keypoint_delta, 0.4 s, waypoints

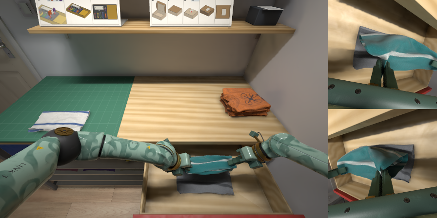R 300 594 287, -51 85 11, 86 50 13, 3. L 98 616 272, 49 85 16, 87 -50 -2, 6. Base. Head 0 43. Camera 1370, 0 68 73, 100 0 0

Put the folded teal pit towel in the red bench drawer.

R501529479496495509503500506 L496518503508497487501502491 B500500500 E500500
